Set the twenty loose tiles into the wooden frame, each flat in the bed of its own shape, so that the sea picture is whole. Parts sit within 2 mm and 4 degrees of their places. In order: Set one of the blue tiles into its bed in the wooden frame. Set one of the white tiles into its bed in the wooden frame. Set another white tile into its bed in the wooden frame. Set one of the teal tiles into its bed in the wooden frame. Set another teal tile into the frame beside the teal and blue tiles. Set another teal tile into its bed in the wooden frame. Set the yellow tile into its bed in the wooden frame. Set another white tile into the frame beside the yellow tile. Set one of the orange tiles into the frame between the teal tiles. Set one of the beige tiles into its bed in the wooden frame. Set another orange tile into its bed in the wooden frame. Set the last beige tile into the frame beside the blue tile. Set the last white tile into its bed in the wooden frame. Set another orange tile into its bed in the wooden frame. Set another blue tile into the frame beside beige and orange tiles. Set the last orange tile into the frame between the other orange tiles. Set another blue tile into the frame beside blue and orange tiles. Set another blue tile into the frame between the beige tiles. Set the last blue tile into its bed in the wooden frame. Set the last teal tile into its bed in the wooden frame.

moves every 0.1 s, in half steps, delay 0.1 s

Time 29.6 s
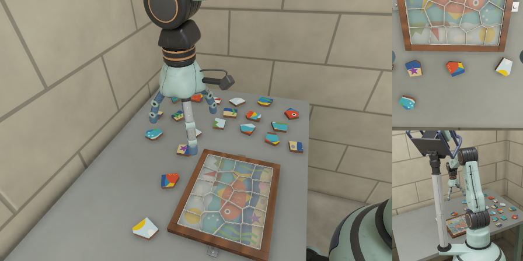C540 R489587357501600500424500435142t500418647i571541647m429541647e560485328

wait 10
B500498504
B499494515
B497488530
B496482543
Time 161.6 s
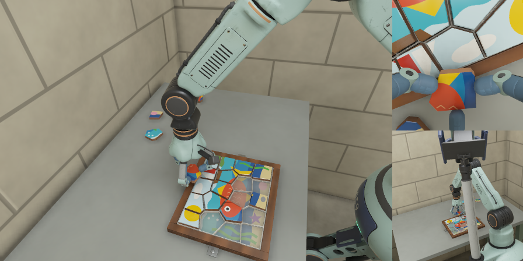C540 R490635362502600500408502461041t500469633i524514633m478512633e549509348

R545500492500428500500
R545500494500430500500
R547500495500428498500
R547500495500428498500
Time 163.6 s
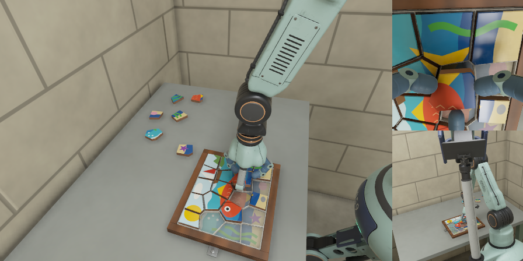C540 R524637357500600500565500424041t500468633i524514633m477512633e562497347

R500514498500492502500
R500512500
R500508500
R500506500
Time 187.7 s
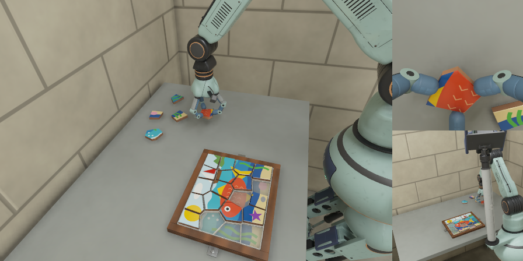C540 R502635426502600500403502525041t500469632i524513632m476513632e552506402

R527498379500506500500
R524498380500506500500
R525500378498508501500
R527500379498508501500
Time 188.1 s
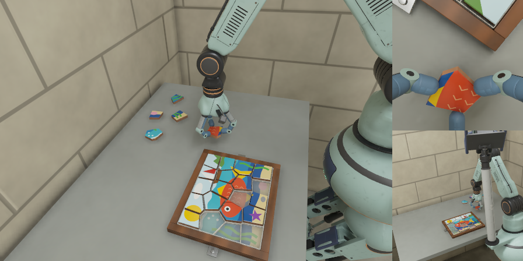C540 R508635400501600500405501530041t500469632i524513632m476513632e554500389

R527500377498506500500
R527502379498506500500m508497497
R525502378498508500500
R525504378498508500500
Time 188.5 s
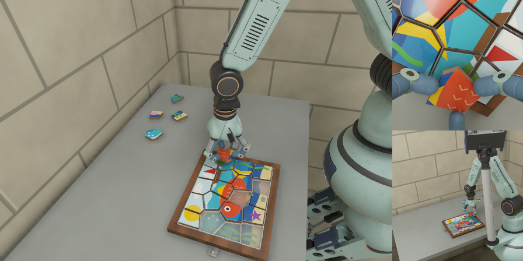C540 R514635373501600500406501535041t500470632i524513632m476513633e556497377

R527506379498506500500
R526506383498506500500
R519506412
R511504447498504500500
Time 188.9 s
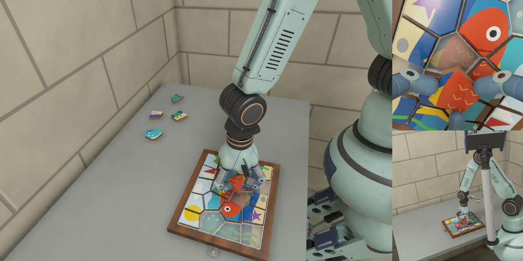C540 R519636350501600501408500539041t500470632i524513632m476513633e557497365

R504502474
hold
hold
hold
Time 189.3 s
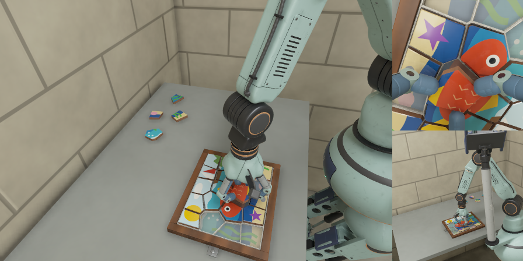C540 R520636347501600500409501540041t500470632i524513632m476513633e557497364

R498506500500496500500i493496497m509498496
R498510500
R498512500500496498500
R500514500
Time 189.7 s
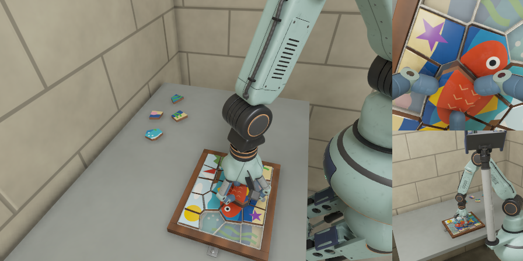C540 R520638346501600500408501538041t500470632i525513633m477513633e555498363

R500514500
R500510500
hold
R502504500t500503499i494497497m506498497
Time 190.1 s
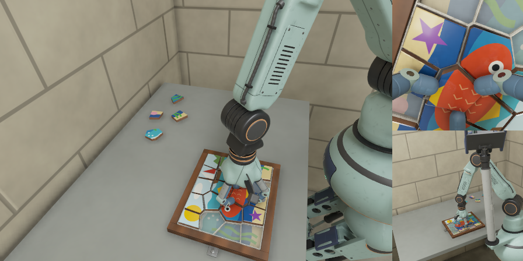C540 R520640346502600500407501538041t500470632i525513633m477513633e553500363

Rt500501500i498499499m502499499
Rt500499501i501501500m499501500
Rt500497503i503502500m497502500
hold
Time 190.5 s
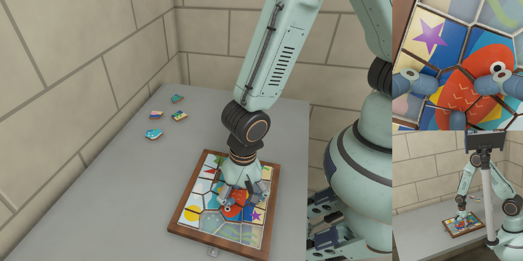C540 R520641347502600500407501538043t500469634i525514633m476514633e553500363

Rt500500499i504502501m495503501
hold
Ri502501501
hold
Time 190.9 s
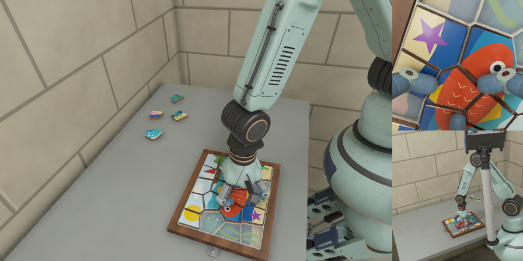C540 R520640347502600500407501538048t500469633i528515633m472516633e553500363

hold
R498494500i502501501
R498486501t500499501i504502503m498501502
R492480515500496500500i502502502
R486478534500490500500t500498501
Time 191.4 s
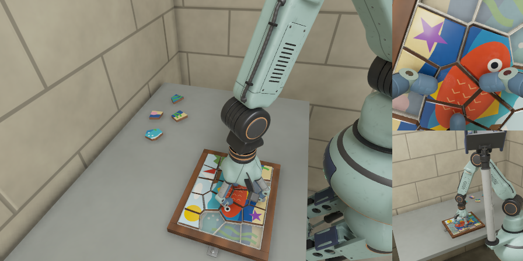C540 R519638348502600500407501537052t500468633i531517636m471517635e555498364

R470482565500480500500i499500500
R458490591500470500500
R451494603500466502500t500499501
R451498603501466502500t500499502
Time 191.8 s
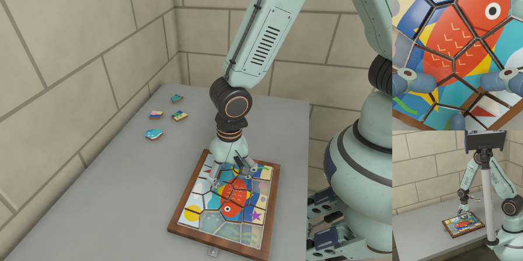C540 R511635365501600499402501518053t500467634i530517636m470517635e554498373

R453500602502466500500
R453502602502466500500
R451502603502466500500
R451500603502466500500
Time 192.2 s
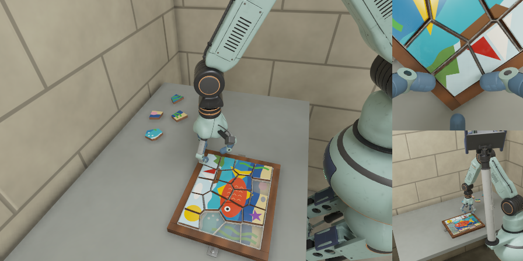C540 R500635388501600499400501492053t500466636i530517636m470517635e550502384

R453500602501468502500
R453500602501468502500
R453502604502466500500
R450504605502464500500
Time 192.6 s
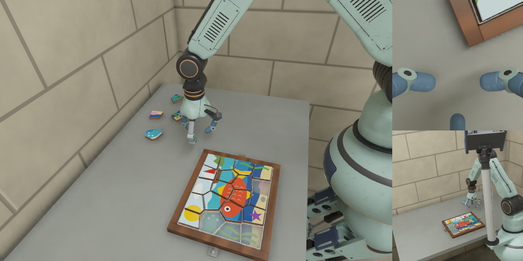C540 R490635410501600499406500467053t500466636i530517636m470517635e546509394

R451508603502466500500
R451510601502468500500
R454514600500468500500
R454516598500468502500
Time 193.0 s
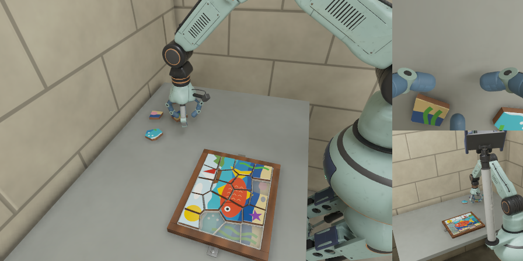C540 R479637433501600499417500445053t500466636i530517636m470517635e540521405

R464514574501474502500
R479510544502484500500
R491504520
hold
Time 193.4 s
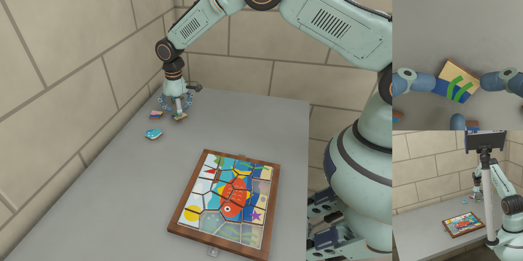C540 R474640445501600499425500434053t500466636i530517636m470517635e538530411

hold
hold
R500508498
R500518498500498502500
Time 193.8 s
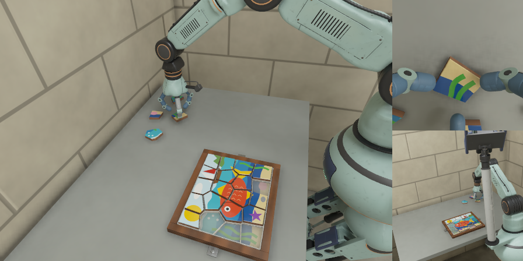C540 R474640445501600499425500434053t500466636i530517636m470517635e538530411

R500522500
R502520500
R500516500
R500510500
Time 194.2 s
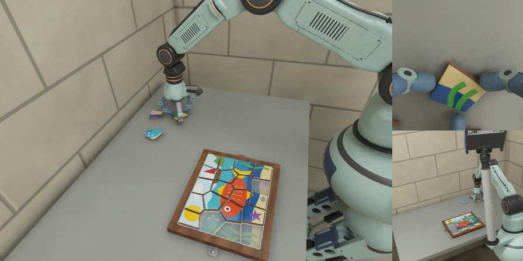C540 R474644445500600499425499433053t500466636i530517636m470517635e537532412

R500504500
hold
Rt500505497i496498497m505497497
hold
Ri496498497
